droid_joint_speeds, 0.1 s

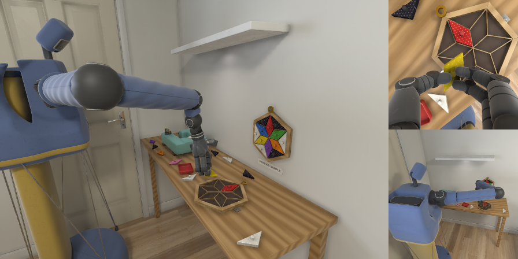R joints 110 79 -120 112 -73 -12 -99, 632 -620 897, 18 -11 -98, -76 -65 -7, 3, tips 0 -15 159, 15 13 161, -15 9 159. Torso joints 706. Base. Camera 161 -1351 1355, 47 84 -27, 87 -50 -4

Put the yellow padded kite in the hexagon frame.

[-0.14, -0.07, -0.06, -0.48, -0.02, 0.55, -0.74, 1.00, 0.000, 0.000, 0.000, 0.000, 0.000, 0.000, 0.000, 0.000, 0.000, 0.010, 0.000, 0.000, 0.00]
